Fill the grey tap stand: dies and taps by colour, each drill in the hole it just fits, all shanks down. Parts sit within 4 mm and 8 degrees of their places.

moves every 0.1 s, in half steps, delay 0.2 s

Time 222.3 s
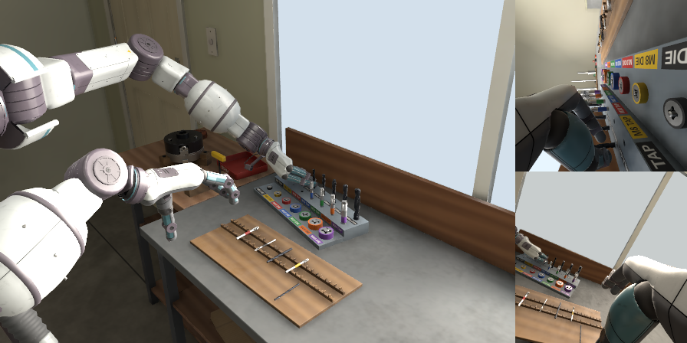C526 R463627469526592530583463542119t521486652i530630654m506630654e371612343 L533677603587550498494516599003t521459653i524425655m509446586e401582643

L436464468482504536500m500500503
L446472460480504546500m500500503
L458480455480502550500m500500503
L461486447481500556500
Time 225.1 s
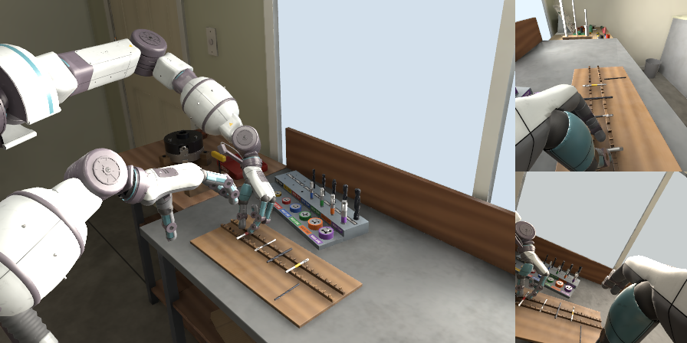C526 R463626469526592529583463542119t521486652i530630654m506630654e371612343 L485685547464587467426495567004t521459653i524424655m509445592e408579640

L500510500500502500500
hold
hold
Lt500498500
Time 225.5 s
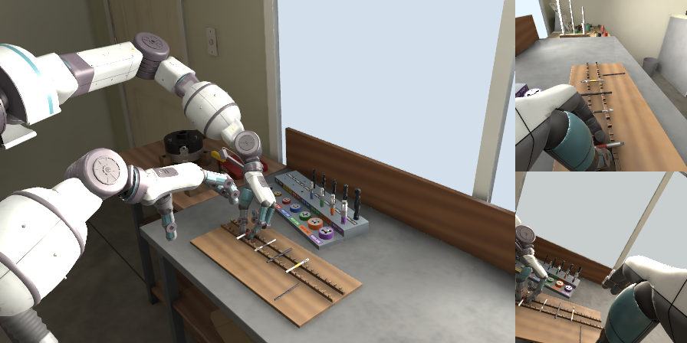C526 R463626469527592530583463542119t521486652i530630654m506630654e371612343 L485688547464587468427495569004t521459653i524424655m509445592e409581639

Lt500495500i500503500
hold
Lt500495500i500504500
Lt500496500i500504500
Lt500496500
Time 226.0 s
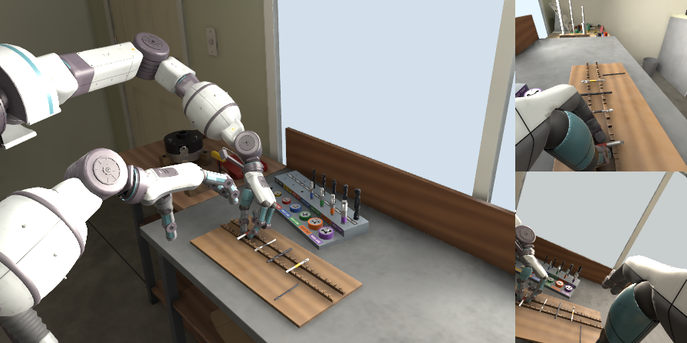C526 R463626469526592530583463542119t521486652i530630654m506630654e371612343 L485688547464587468427495569000t522454653i524428655m509445592e409581639

Lt500500499i500499500
Lt500495498i501504498m500500499
Lt501490496i502510496m500501496
Lt501487496i502514496
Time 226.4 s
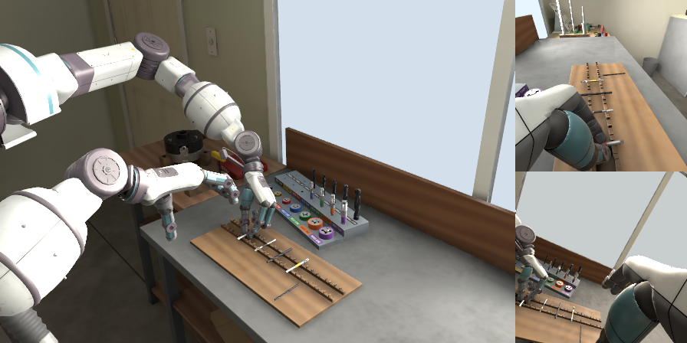C526 R463626469526592530583463542119t521486652i530630654m506630654e371612343 L485688547464587468427495568000t522453653i524428655m509445592e409581639

Li502512496m500500496
Lt502488496m500500496
Lm500500496
Lm500500496
